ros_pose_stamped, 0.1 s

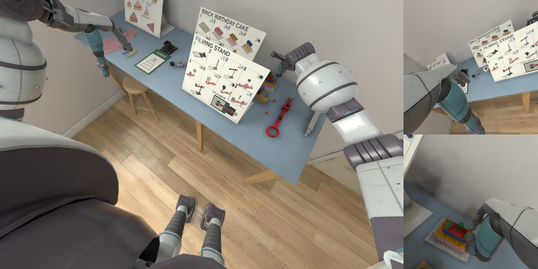R 921 -205 82, 7 7 -100, 96 -29 5, 0, tips 24 43 133, 27 71 136, 9 55 79. L 493 449 347, 0 0 -100, -100 0 0, 119, tips 21 14 152, 30 -130 154, 6 -130 154. Base. Camera 162 19 678, 39 13 -91, 31 -95 0
right_pose: {position: {x: 0.9211, y: -0.2047, z: 0.0823}, orientation: {x: -0.802, y: -0.595, z: -0.048, w: 0.005}}
right_gripper: {position: 0.0003}
right_thumb: {thumb_x: 0.0238, thumb_y: 0.0425, thumb_z: 0.1335}
right_index: {index_x: 0.0272, index_y: 0.0711, index_z: 0.1360}
right_middle: {middle_x: 0.0090, middle_y: 0.0554, middle_z: 0.0792}
left_pose: {position: {x: 0.4928, y: 0.4489, z: 0.3468}, orientation: {x: 0.707, y: -0.707, z: 0.000, w: 0.000}}
left_gripper: {position: 0.1190}
left_thumb: {thumb_x: 0.0214, thumb_y: 0.0135, thumb_z: 0.1519}
left_index: {index_x: 0.0299, index_y: -0.1296, index_z: 0.1536}
left_middle: {middle_x: 0.0058, middle_y: -0.1301, middle_z: 0.1545}
base: {forward: 0.0000, left: 0.0000, turn_left: 0.000}

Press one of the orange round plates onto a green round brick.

right_pose: {position: {x: 0.9211, y: -0.2047, z: 0.0794}, orientation: {x: -0.802, y: -0.595, z: -0.048, w: 0.006}}
right_gripper: {position: 0.0000}
right_thumb: {thumb_x: 0.0251, thumb_y: 0.0523, thumb_z: 0.1287}
right_index: {index_x: 0.0290, index_y: 0.0614, index_z: 0.1309}
right_middle: {middle_x: 0.0090, middle_y: 0.0554, middle_z: 0.0791}
left_pose: {position: {x: 0.4933, y: 0.4489, z: 0.3466}, orientation: {x: 0.707, y: -0.707, z: 0.000, w: 0.001}}
base: {forward: 0.0000, left: 0.0001, turn_left: 0.000}
